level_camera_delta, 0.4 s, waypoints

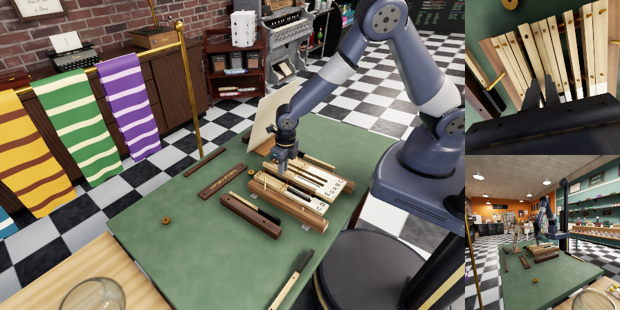R 148 621 690, 0 100 0, 68 0 74, 12. Base. Camera 712, -4 61 79, 100 6 0

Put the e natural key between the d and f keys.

R500522499500500500488 B500500500
